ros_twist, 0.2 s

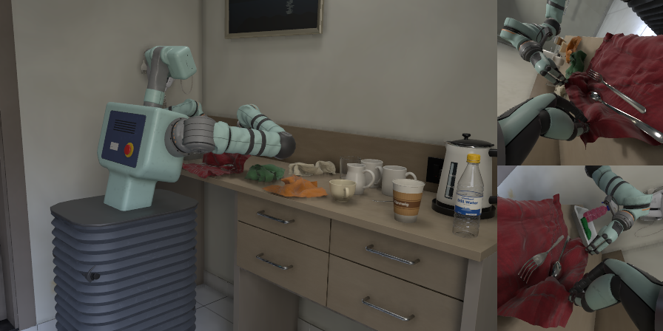R 550 42 929, 37 3 -93, 8 99 6, 0, tips 14 35 104, 18 42 105, 4 36 104. L 548 210 921, 34 0 -94, -8 100 -3, 0, tips 14 -42 103, 18 -54 104, 3 -48 105. Base. Camera -797 -1386 1259, 68 70 -20, 72 -70 2

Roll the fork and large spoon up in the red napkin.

right_twist: {linear: {x: 0.000, y: 0.000, z: 0.000}, angular: {x: 0.00, y: -0.02, z: -0.02}}
right_gripper: {position: 0.000}
right_thumb: {thumb_x: 0.000, thumb_y: 0.000, thumb_z: 0.000}
right_index: {index_x: 0.000, index_y: 0.000, index_z: 0.000}
right_middle: {middle_x: 0.000, middle_y: 0.000, middle_z: 0.000}
left_twist: {linear: {x: -0.004, y: 0.001, z: 0.001}, angular: {x: 0.00, y: 0.00, z: 0.00}}
left_gripper: {position: 0.000}
left_thumb: {thumb_x: 0.000, thumb_y: 0.000, thumb_z: 0.000}
left_index: {index_x: 0.000, index_y: 0.000, index_z: 0.000}
left_middle: {middle_x: 0.000, middle_y: 0.000, middle_z: 0.000}
cmd_vel: {linear: {x: 0.000, y: 0.000}, angular: {z: 0.00}}
